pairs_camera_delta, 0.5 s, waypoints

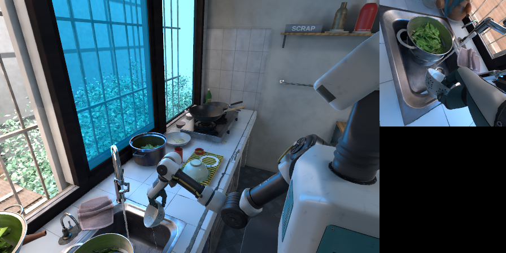R -128 356 913, 22 87 43, -95 30 -12, 0, tips 14 40 124, 24 52 125, 6 54 125, -10 43 56, -22 42 51. Base. Camera 819, 2 -91 -41

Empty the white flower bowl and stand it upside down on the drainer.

position x=+0 y=+7 z=-15 rotation rx=-7.2 ry=+10.5 rz=+2.5 thumb thumb_x=+3 thumb_y=+17 thumb_z=-7 index index_x=-2 index_y=-6 index_z=-3 middle middle_x=+0 middle_y=-8 middle_z=-4 ring ring_x=+0 ring_y=+0 ring_z=+0 little little_x=+1 little_y=+0 little_z=+1 | base forward=+0 left=+0 turn_left=+0.0
